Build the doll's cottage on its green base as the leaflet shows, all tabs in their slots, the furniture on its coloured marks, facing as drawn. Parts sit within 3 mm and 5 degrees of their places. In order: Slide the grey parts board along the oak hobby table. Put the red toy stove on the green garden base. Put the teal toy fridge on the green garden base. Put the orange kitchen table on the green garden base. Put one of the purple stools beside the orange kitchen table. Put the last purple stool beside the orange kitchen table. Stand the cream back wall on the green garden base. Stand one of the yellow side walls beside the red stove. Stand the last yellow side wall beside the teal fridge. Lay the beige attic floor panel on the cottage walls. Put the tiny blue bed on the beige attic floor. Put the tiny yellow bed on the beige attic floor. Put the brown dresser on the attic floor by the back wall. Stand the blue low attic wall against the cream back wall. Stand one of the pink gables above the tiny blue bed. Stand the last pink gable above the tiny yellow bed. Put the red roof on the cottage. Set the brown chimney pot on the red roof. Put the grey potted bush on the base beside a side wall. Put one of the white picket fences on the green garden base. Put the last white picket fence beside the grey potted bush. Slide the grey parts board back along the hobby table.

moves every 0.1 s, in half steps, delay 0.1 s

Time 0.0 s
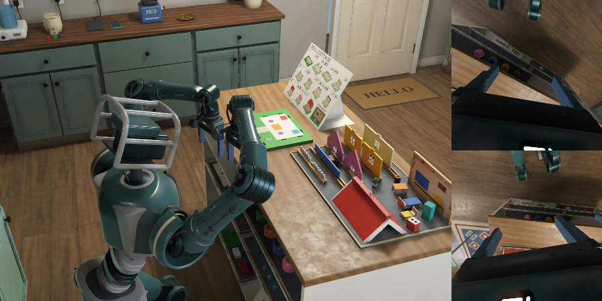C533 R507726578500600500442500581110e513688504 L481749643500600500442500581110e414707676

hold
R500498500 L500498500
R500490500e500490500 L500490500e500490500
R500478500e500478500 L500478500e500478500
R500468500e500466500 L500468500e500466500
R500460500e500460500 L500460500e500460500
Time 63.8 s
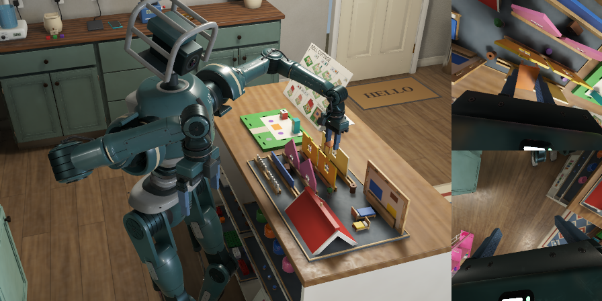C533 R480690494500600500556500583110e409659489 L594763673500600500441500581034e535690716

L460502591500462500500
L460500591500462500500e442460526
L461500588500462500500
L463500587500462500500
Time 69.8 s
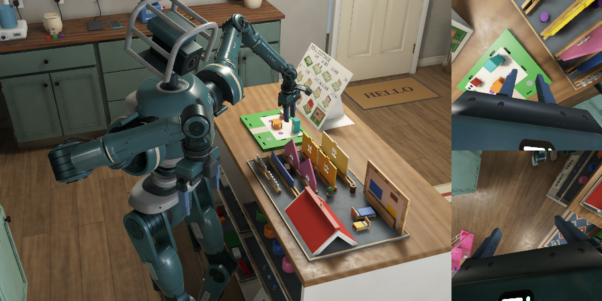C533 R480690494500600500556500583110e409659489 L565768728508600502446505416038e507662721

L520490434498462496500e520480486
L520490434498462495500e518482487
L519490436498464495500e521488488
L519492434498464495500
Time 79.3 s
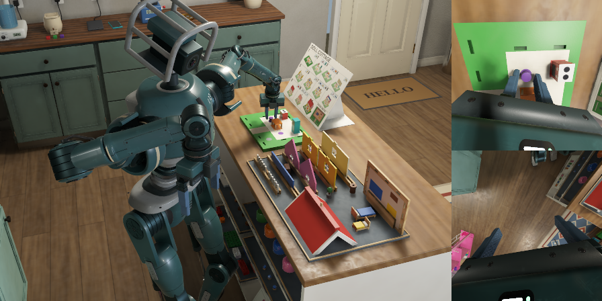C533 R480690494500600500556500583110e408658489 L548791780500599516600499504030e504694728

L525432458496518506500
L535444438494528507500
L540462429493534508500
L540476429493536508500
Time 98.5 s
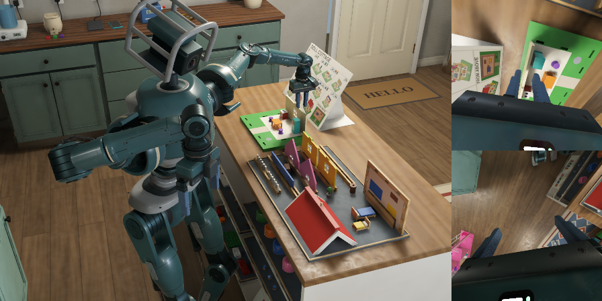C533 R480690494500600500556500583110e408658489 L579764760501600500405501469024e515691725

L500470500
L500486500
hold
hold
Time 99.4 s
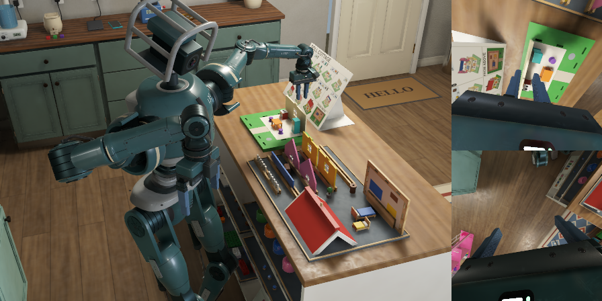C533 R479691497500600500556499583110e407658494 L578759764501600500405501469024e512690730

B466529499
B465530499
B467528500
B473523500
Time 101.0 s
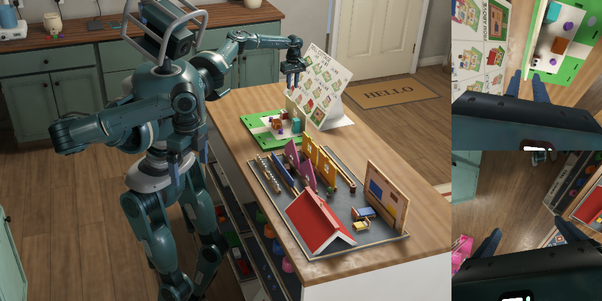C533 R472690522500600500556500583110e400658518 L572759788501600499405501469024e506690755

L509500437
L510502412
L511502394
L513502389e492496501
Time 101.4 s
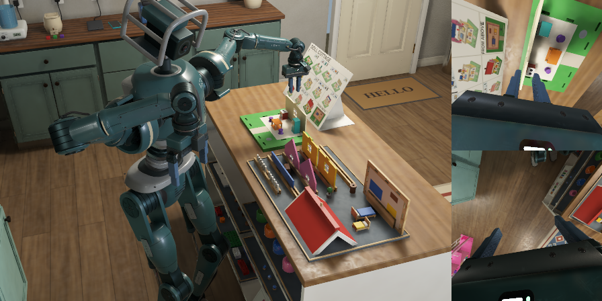C533 R472690522500600500556500583110e400658518 L573760773501600500405501469024e502687755

L512502387e500502500
L513502384
L513502384
L512502387
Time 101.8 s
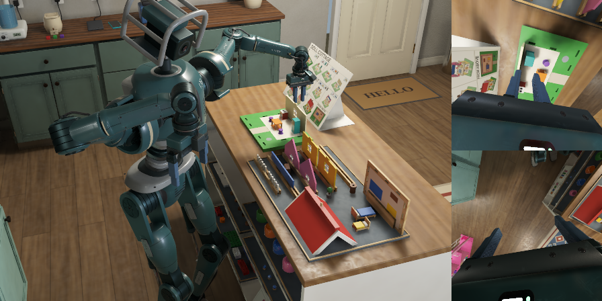C533 R472690522500600500556500583110e400658518 L576760749501600500405501469024e504687755

L512502387
L513502384
L514504386
L514506386
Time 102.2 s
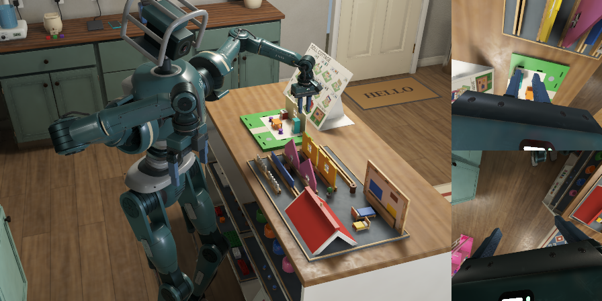C533 R472690522500600500556500583110e400658518 L579760725501600500405501469024e512688752

L512510387
L511514389
L512520405
L509528423
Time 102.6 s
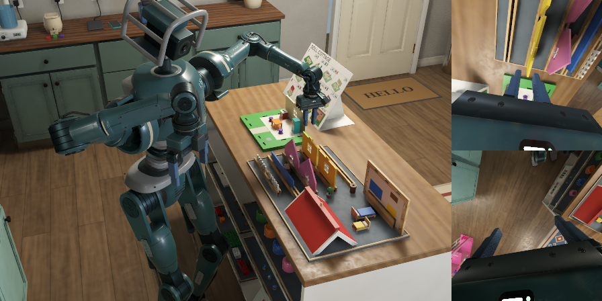C533 R472690522500600500556500583110e400658518 L582763700501600500405501469024e525691746

L504532456
L500528485
L499516498
L500506500
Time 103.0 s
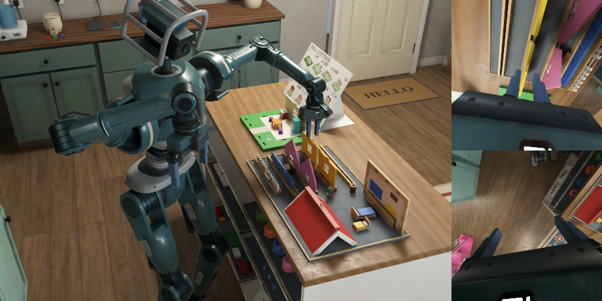C533 R472690522500600500556500583110e400658518 L582769694501600500405501469024e529693743

hold
hold
hold
L501512502
L501528502500502500500
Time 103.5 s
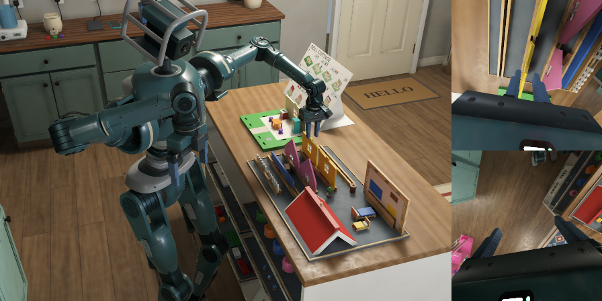C533 R472690522500600500556500583110e400658518 L582770694501600500405501469024e529693743

L501544502
L501550502
L500544500
L500530500
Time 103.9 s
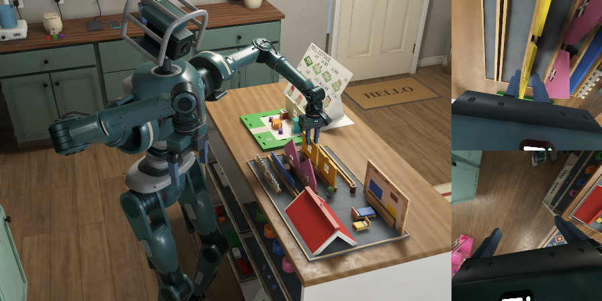C533 R472690522500600500556500583110e400658518 L582780694501600500405501470024e532694741

L500516500
hold
L500500500
L500500500500500500476
hold
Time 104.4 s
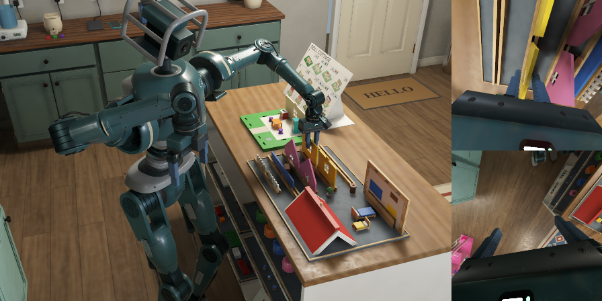C533 R472690522500600500556500583110e400658518 L582781694501600500405501470024e532695741

L500500500
hold
hold
hold
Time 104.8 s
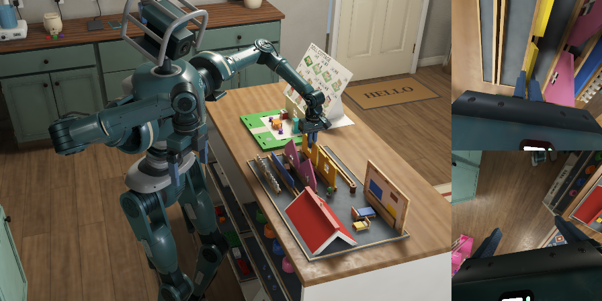C533 R472690522500600500556500583110e400658518 L582781694501600500405501470005e532695740

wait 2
L500484500
L500466500
L499442503
L496422511500498500500
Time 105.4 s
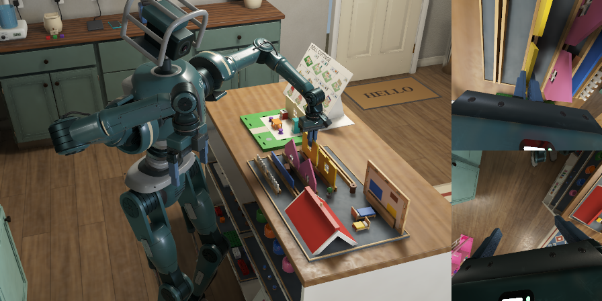C533 R472690522500600500556500583110e400658518 L582775694501600500405501470005e530694742

L493412532500488500500
Re502500499 L486416552500476500500e447486533
L479428571498468501500e435488536
L475442581498466501500e432494535
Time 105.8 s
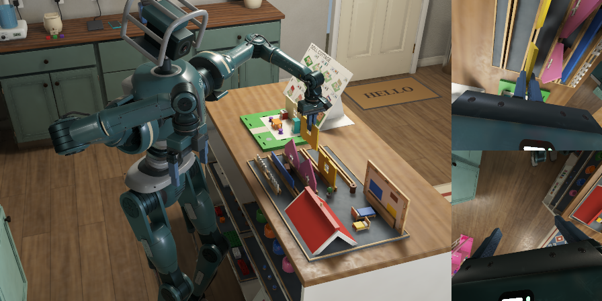C533 R472690522500600500556500583110e400658518 L580759702501600500409501459005e520690749

L473456587501464502500e435490527
L476466583501462502500e440490523
L476472583501462502500e445490519
L479476580500464500500e446494516
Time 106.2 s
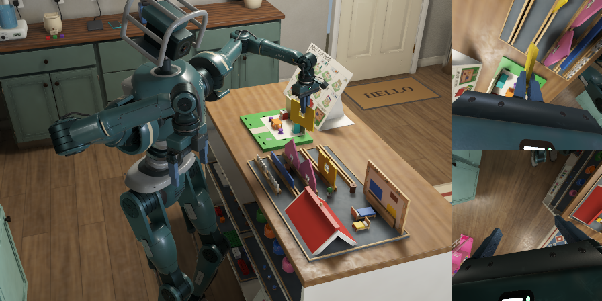C533 R472690522500600500556500583110e400659518 L575750720501600499423500436005e506688754

L478480578500462500500e453498513
L477482576501462502500
L479480575500462500500
L477482576500464500500
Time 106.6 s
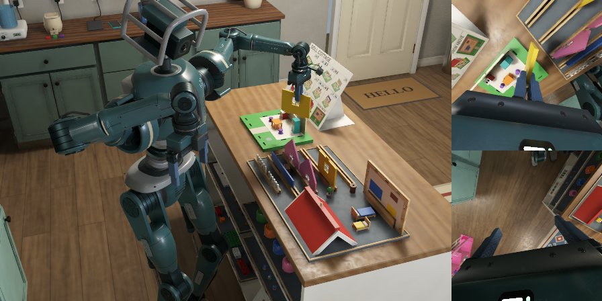C533 R472690522500600500556500583110e400658518 L570746736500600499443499418005e497687757

L478480573500464500500
L478480573501462502500
L479480575501462502500
L477482576501464502500e478498501
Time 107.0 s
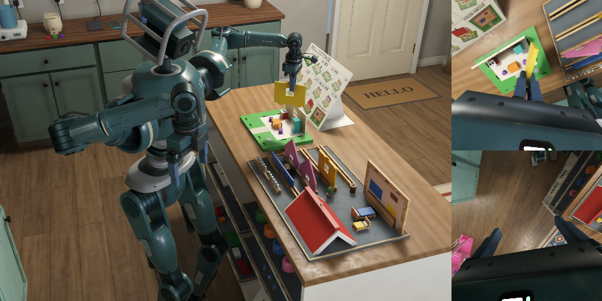C533 R472690522500600500556500583110e400658518 L566741752500600499468499405005e490686757

L478480578502464499500e478500501
L477480581502462499500e483502501
L476482583500462500500
L475486586500462500500
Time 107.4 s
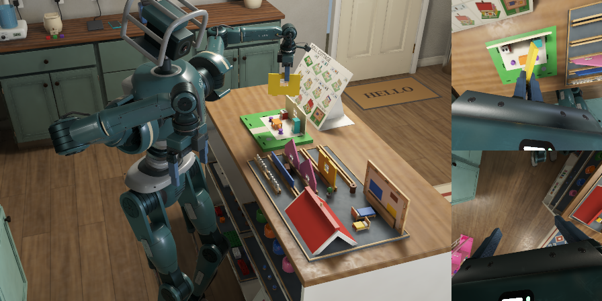C533 R472690522500600500556500583110e400658518 L560737771501600499498499400005e486686757

L472492594501464502500
L472500598501464502500
L472524594503468501500
L477550581502472499500e513522501
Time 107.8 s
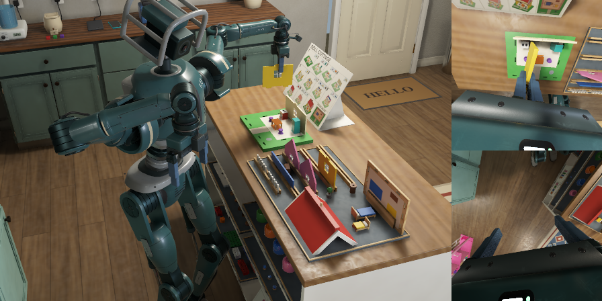C533 R472690522500600500556500583110e400658518 L555737789500600498521498402005e488685757

L485578553502484499500e512532501
L494598525e510538502
Re500498500 L499606507e511538500
L500604500e513536499
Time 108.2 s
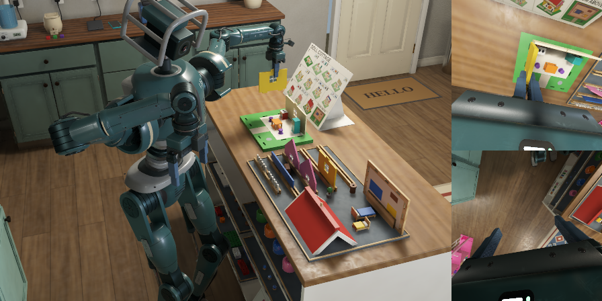C533 R472690522500600500556500583110e400658518 L552757798500600499531499405005e490693757

L501594497e514532498
L502578499e514528496
L500554500e513526499
L500532500
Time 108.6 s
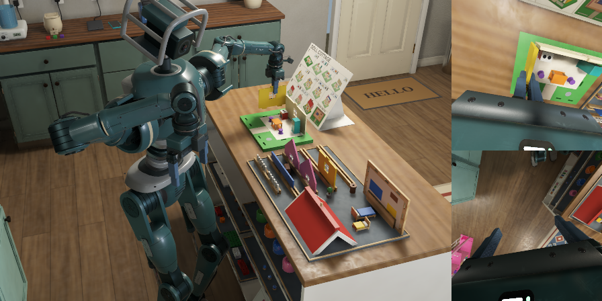C533 R472690522500600500556500583110e400658518 L553774798500600499531499405005e493699757

L500516500
L500506500
hold
hold
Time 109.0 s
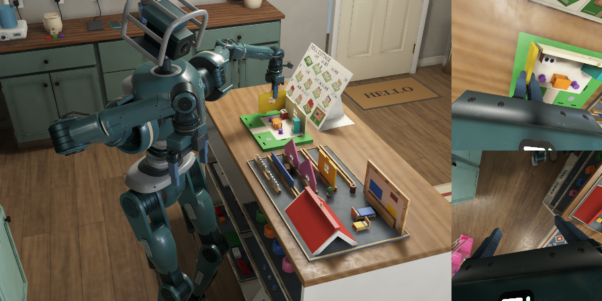C533 R472690522500600500556500583110e400658518 L552776798500600499531499405005e494700757

hold
L502504495
L506508489
L506512489
L502514495
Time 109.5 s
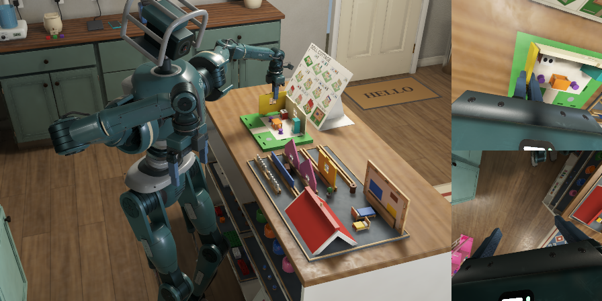C533 R472690522500600500556500583110e400658518 L553778796500600499531499405005e494700757

L499514498
L500512500
L500512500
L500512500
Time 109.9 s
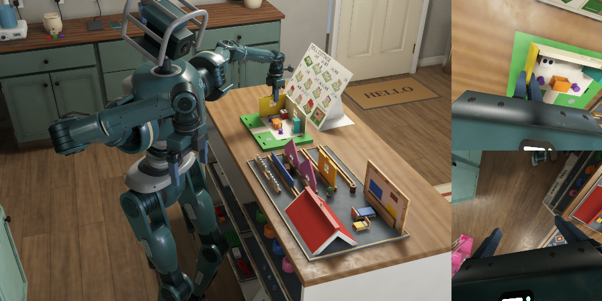C533 R472690522500600500556500583110e400658518 L553781796500600499530499405005e495701756

hold
hold
hold
L500504500500500500510
hold
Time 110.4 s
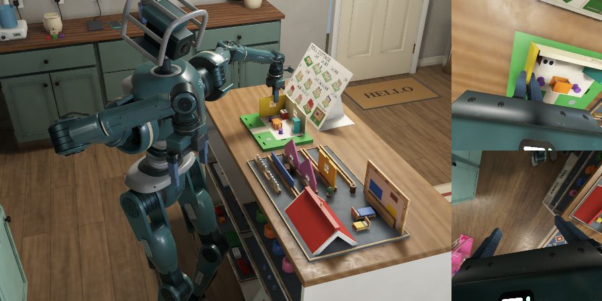C533 R472690522500600500556500583110e400658518 L553781796501600499530499405011e495702756

hold
hold
hold
hold
hold
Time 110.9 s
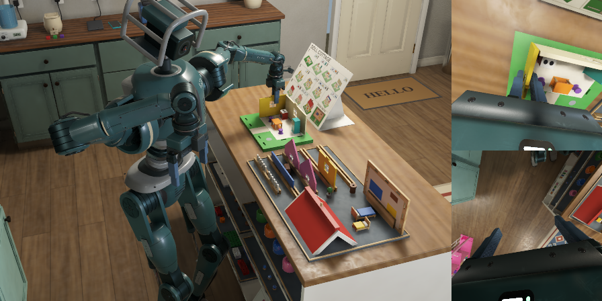C533 R472690522500600500556500583110e400658518 L553782796501600499530499405015e495702756

L500486500
L500468500
L500442500
L501422497500500500508e477472504
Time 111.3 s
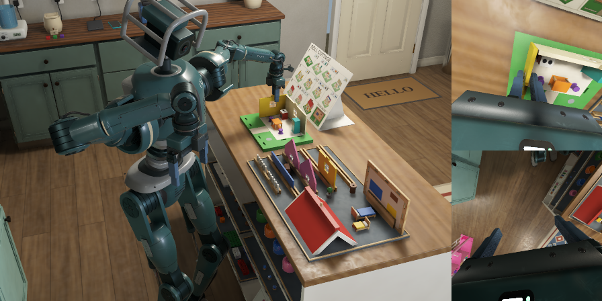C533 R472690522500600500556500583110e400658518 L553775796501600499531499405015e493698757

L503410483500502500500e476470506
L509408467500508500500e476466504
L518426439500516500500e477472504
L526448416498522501500
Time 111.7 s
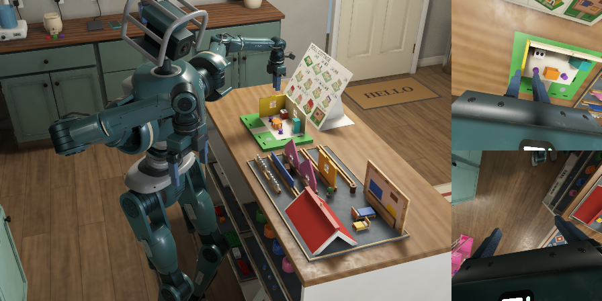C533 R472690522500600500556500583110e400658518 L555757789501600500525500403023e488692758

L530470401498526501500
L530484396500528500500
L531496394500532500500
L531502394498534501500e522502499
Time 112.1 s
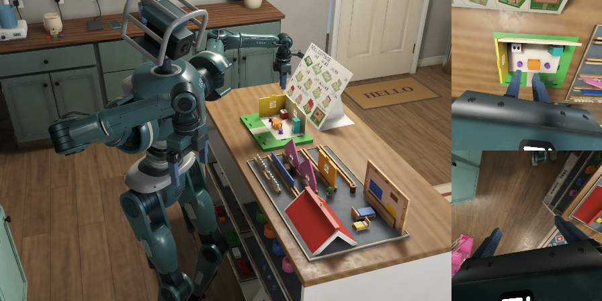C533 R472690522500600500556500583110e400658518 L561752771501600500508500400023e487689758

L532506396498534501500e528506498
L532508396498536501500e534508498
L530508396498536501500e538506496
L529508399500536500500
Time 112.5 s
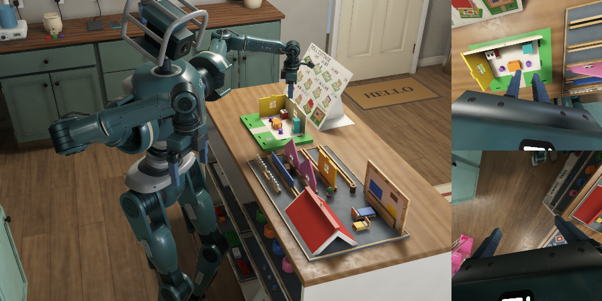C533 R472690522500600500556500583110e400658518 L567753749500600500482500402023e494690757

L530508401500538500500
L530506401497538499500
L528508402497538499500
L528508402500538500500
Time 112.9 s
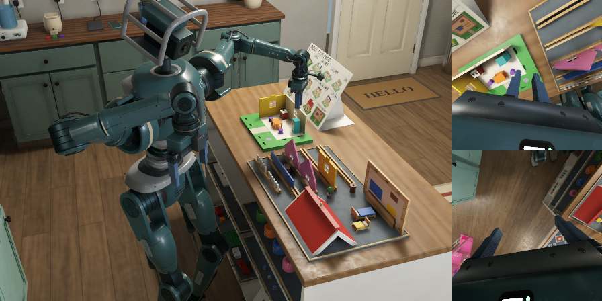C533 R472690522500600500556500583110e400658518 L574755725500600499453500412023e505690755

L530508401500536500500
L530506401500536500500
L530506401500536500500
L531506398500538500500
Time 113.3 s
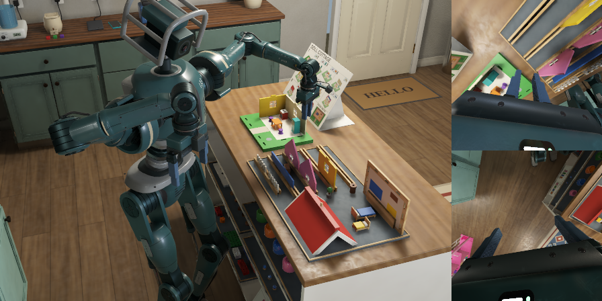C533 R472690522500600500556500583110e400658518 L579757707500600500433500425023e521691748

L532508396499536498500
L530510396499534498500
L530510396500534500500
L531510398500532500500
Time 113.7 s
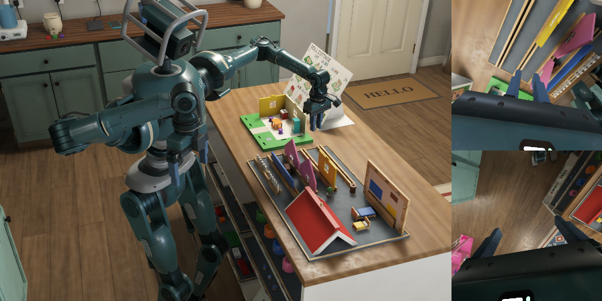C533 R472690522500600500556500583110e400658518 L586758685500600500416500445023e536693737

L531514398497530499500e567504430
L530520401499526498500
L526526416499522498500
L519534434500516500500
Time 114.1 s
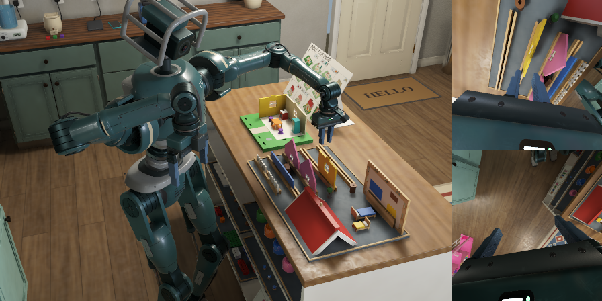C533 R472690522500600500556500583110e400658518 L592762664500600500407500464023e549695722

L512532464500510500500
L505526487
L499516498
L498508501
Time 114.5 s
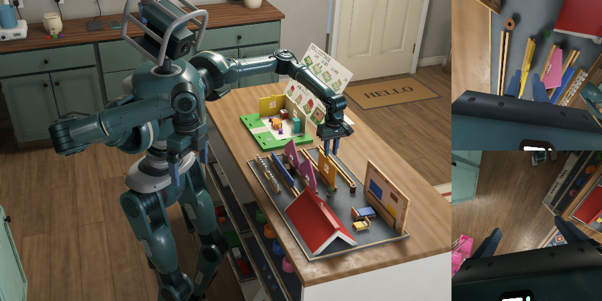C533 R472690522500600500556500583110e400658518 L594768657500600500405500470023e552697717

L500502500
hold
hold
hold
L500512500
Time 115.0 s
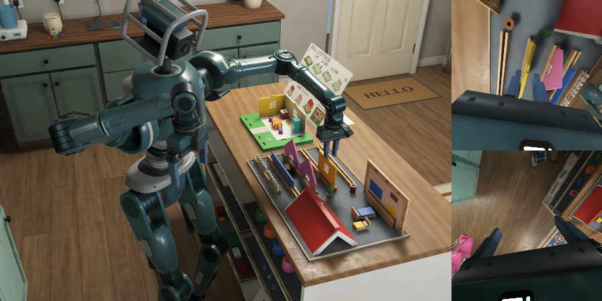C533 R472690522500600500556500583110e400658518 L594769657500600500405500470023e552697717

L500526500
L498544501
L498552501
L499546498
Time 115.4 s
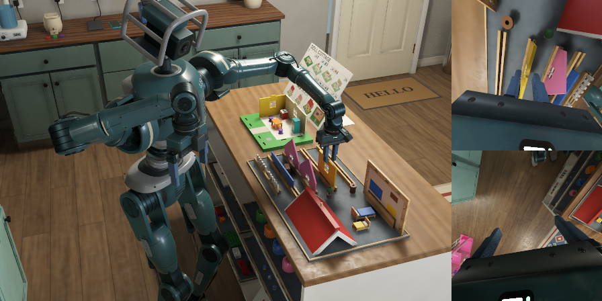C533 R472690522500600500556500583110e400658518 L594777657500600500405500470023e552700715

L500532500
L500516500
hold
hold
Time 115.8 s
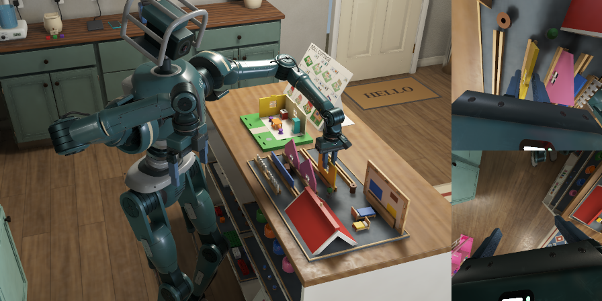C533 R472690522500600500556500583110e400658518 L594781657500600500405500470023e553701714

L500500500500500500477
hold
hold
hold
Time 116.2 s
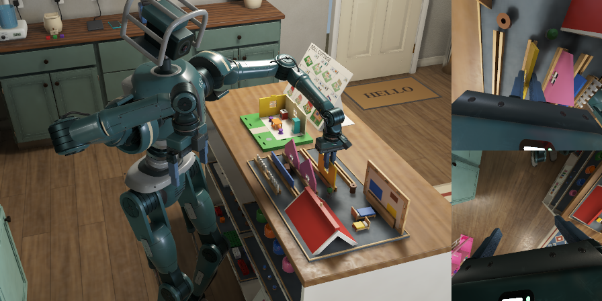C533 R472690522500600500556500583110e400658518 L594781657500600500405500470006e553701714

hold
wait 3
L500486500
L500468500
L499442503
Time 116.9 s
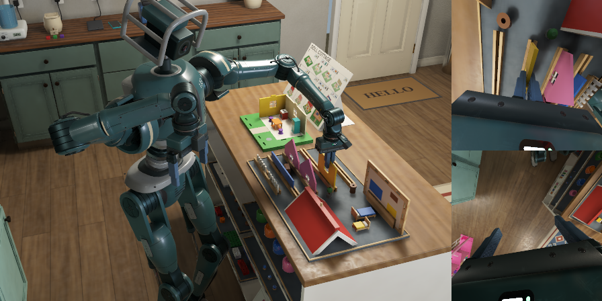C533 R472690522500600500556500583110e400658518 L594779657500600500405500470005e552700715

L497424512500498500500
L492422535500486500500
L485434559500474500500
L480456573500466500500
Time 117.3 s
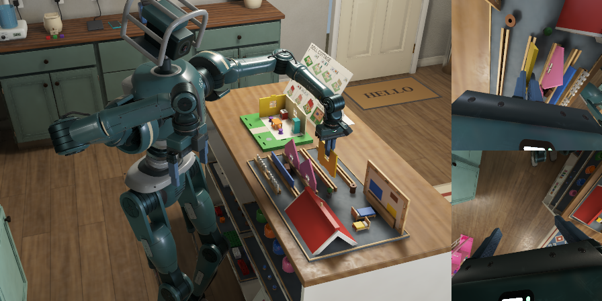C533 R472690522500600500556500583110e400658518 L593764662501600500407501464005e548696724

L478476573501464502500
L481490570501462502500
L482496567500462500500
L481500566500464500500
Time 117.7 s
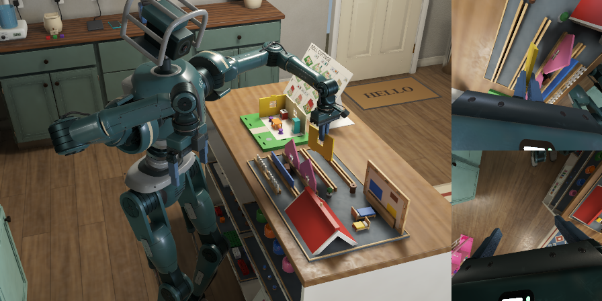C533 R472690522500600500556500583110e400658518 L589759677501600500420500440005e539694735

L482502563500464500500
L483504560501464502500
L483506560501464502500
L485508559500464500500
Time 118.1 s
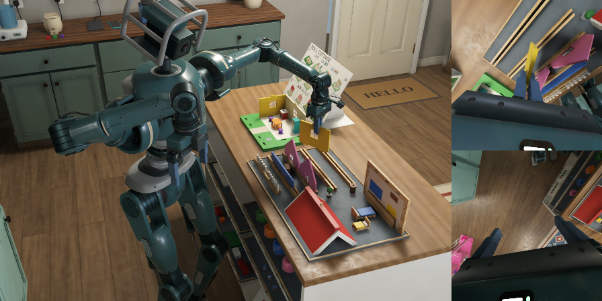C533 R472690522500600500556500583110e400658518 L585760690500600500438500421005e530692742

L484508558500462500500
L483508558500462500500
L484506558500464500500e460498527
L485506559500464500500e461500524
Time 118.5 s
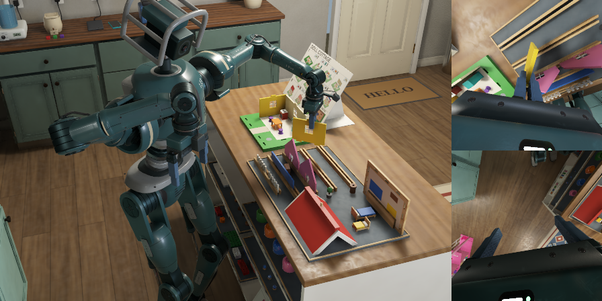C533 R472690522500600500556500583110e400659518 L581762703501600500462500407005e522691748

L485508559500464500500e463500521
L483510560501462502500
L482510563500462500500
L481510566500464500500
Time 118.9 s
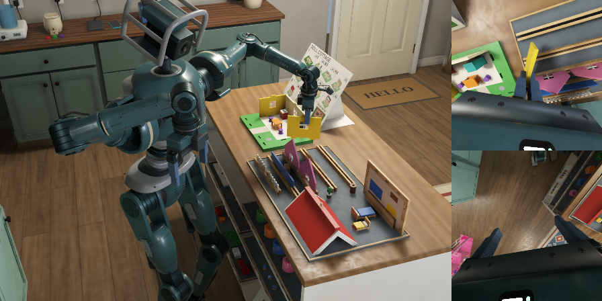C533 R472690522500600500556500583110e400658518 L578764715500600500489500401005e513691752

L480512568500464500500
L481518570500464500500
L480522573500464500500
L481528566500468500500e473500508
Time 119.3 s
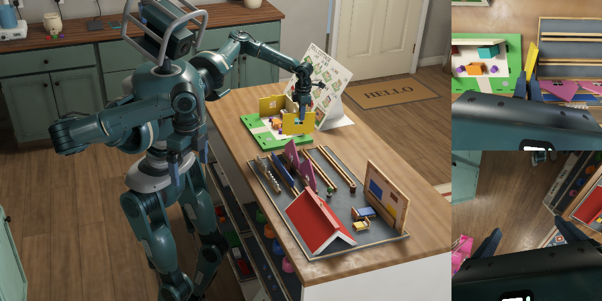C533 R472690522500600500556500583110e400658518 L574767730501600499515499401005e506689754

L486534552500474500500e483506506
L492534530501486502500
L497526512500494500500
L499516503
